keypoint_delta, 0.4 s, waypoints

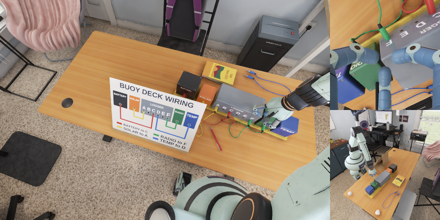R 441 665 259, -8 100 5, -8 -6 100, 19, tips 0 -18 133, 16 9 133, -15 9 133. Base. Head 17 66. Camera 817, 0 92 40, 100 0 0

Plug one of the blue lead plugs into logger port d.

R504471616542500513505500501t500499500i500501500m501500500 B500500500
